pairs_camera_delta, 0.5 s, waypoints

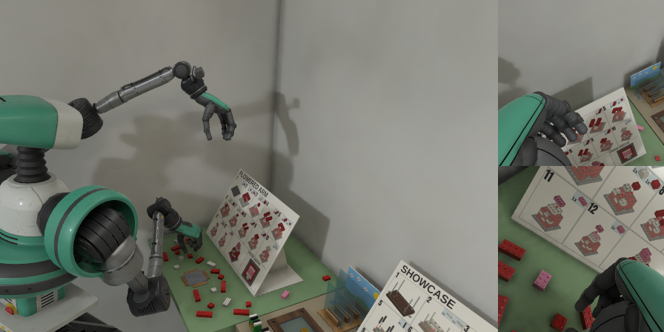R -212 303 1442, -3 92 40, 93 -12 34, 10, tips 15 29 124, 15 65 125, 6 43 75, -10 40 66, -21 39 59. L -91 -91 1203, 2 100 4, -91 3 -42, 45, tips 15 -17 124, 21 -77 125, 4 -77 125, -13 -77 122, -28 -80 109. Base. Camera 878, 3 -92 -38

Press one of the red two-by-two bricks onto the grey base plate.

R: position x=-4 y=+16 z=+17 rotation rx=+0.0 ry=+0.4 rz=+0.2 grip=+1 thumb thumb_x=+0 thumb_y=+0 thumb_z=+0 index index_x=+1 index_y=+0 index_z=+0 middle middle_x=+0 middle_y=+0 middle_z=+0 ring ring_x=+0 ring_y=+0 ring_z=+0 little little_x=+0 little_y=+0 little_z=+0 | L: position x=+0 y=+0 z=+0 grip=+1 thumb thumb_x=+0 thumb_y=+0 thumb_z=+0 index index_x=+0 index_y=+0 index_z=+0 middle middle_x=+0 middle_y=+0 middle_z=+0 little little_x=+0 little_y=+0 little_z=+0 | base forward=+0 left=+0 turn_left=+0.0
